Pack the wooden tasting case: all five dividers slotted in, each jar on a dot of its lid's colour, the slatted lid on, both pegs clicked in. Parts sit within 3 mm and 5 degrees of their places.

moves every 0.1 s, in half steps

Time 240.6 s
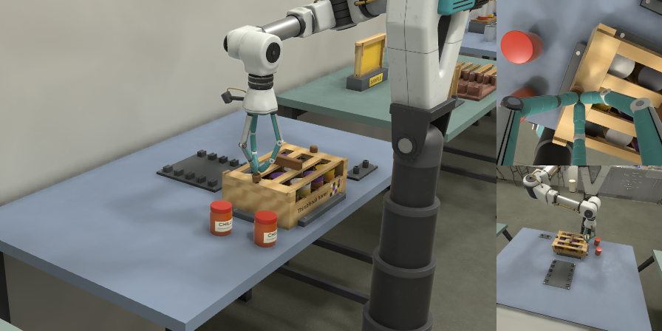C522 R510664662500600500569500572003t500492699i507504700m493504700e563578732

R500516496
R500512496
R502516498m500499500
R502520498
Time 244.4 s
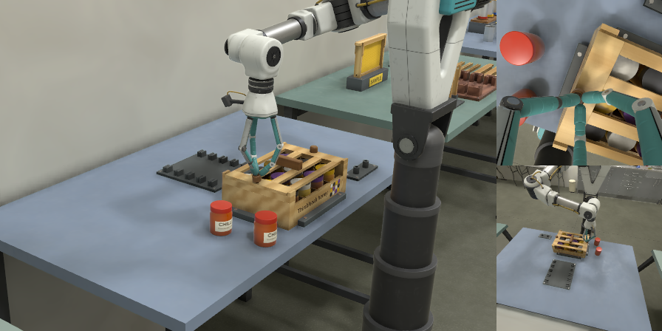C522 R509666662499600499569501572004t500495697i508506700m492506700e564579731

R504536500t500495504m502497500
R504540500i499497500
R504546502t500493504m502496499
R506550502i498495499m503495499
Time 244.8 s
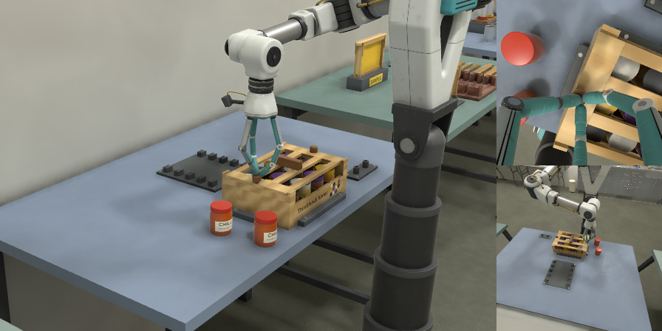C522 R509666662499600499569502573004t500496697i508507700m492507700e564579731

R506550502t500491505m503494499
R504544500i498494499m503493499
R502512498t500487507i497494499m504491498
R502488498t500485508i496495499
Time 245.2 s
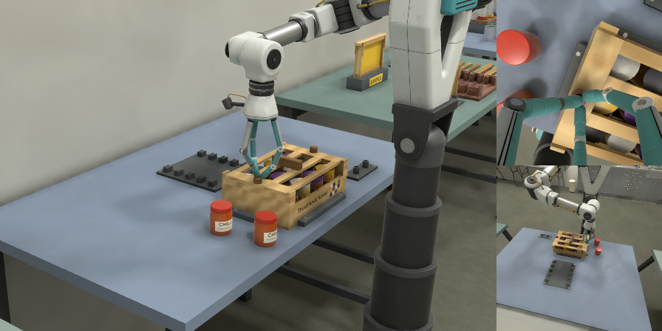C522 R510667663500600500569500572003t500498698i510504700m491506700e564580731

R502470498t500485507i495495498m505491497
R501458494t500485505i496498498
R501462494t500495500i500502500m500502500
Rt500506497i501503501m499505501
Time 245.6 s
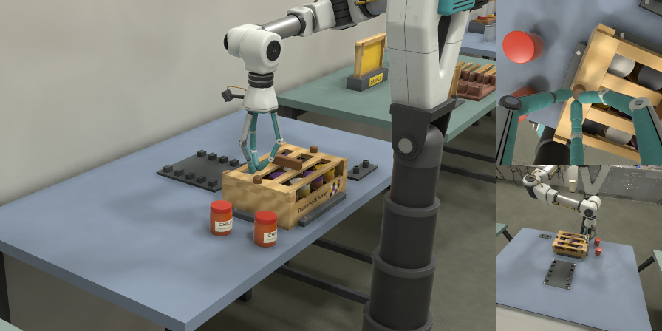C522 R510662662500600500569500572006t500484703i506502699m494500698e563578732

Rt500508496
Rt500506497
Rt500503499
hold
R502490496t500495500i506504500m494504501
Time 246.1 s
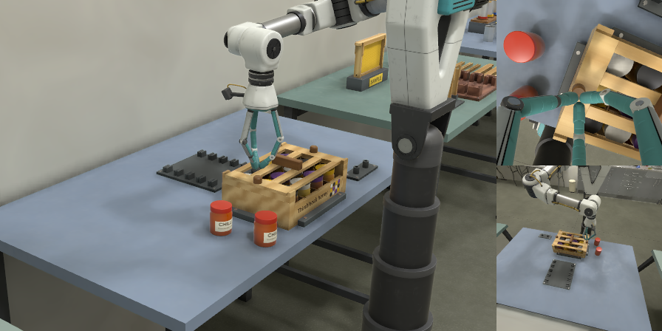C522 R510661663500600500569500572003t500492700i507504700m493504699e563577732

R500474498t500489500i510506500m489506501
R502452498t500484500i514508500m486508500
R504432502t500483500i515509500m485509500
R509414509t500483500i515509500m485509500
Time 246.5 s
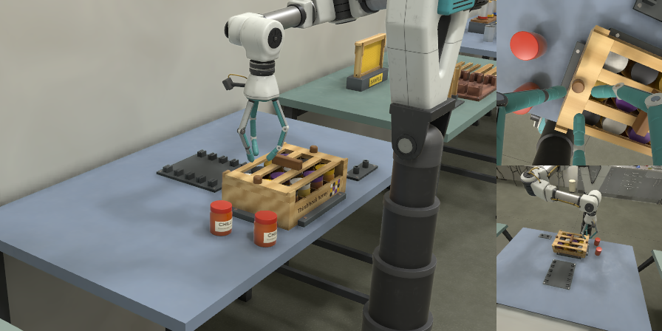C522 R510654663500600500569500572042t500472700i524514700m476514700e563574733

R518402524t500484500i515509500m485509500
R527398534
R533396543i505503500
R531406541
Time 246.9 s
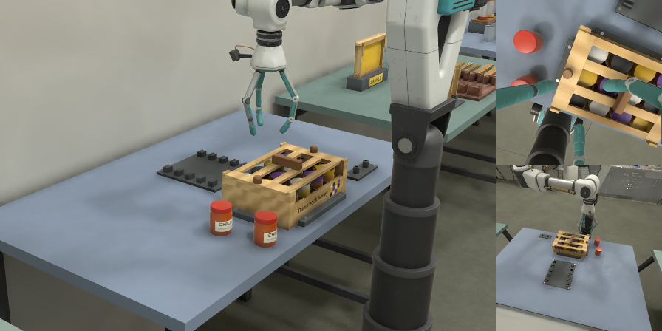C522 R514637669500600500569500572069t500459700i535521700m464521700e568565738

R525424532
R516450519
R509472509
hold
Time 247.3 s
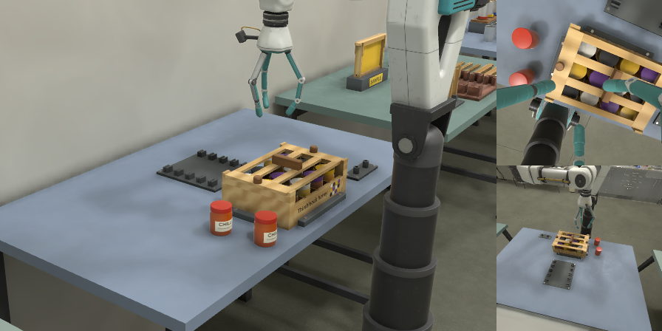C522 R517629673500600500569500572069t500459700i535521700m464521700e572560742

hold
hold
hold
hold
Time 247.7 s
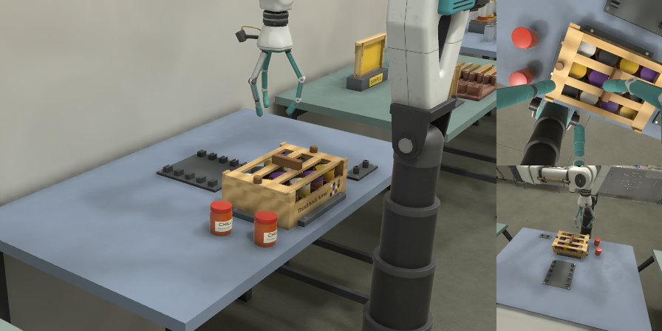C522 R517629673500600500569500572069t500459700i535521700m464521700e572560742

hold
hold
hold
hold
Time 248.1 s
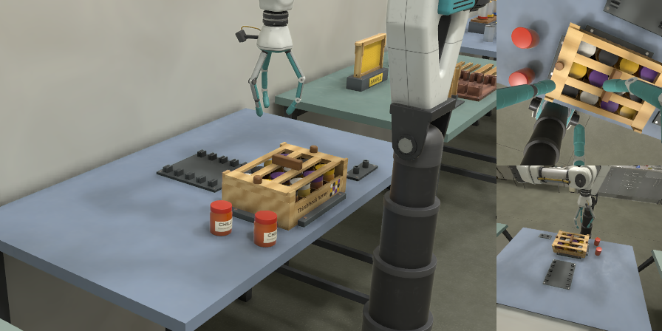C522 R517629673500600500569500572069t500459700i535521700m464521700e572560742

done
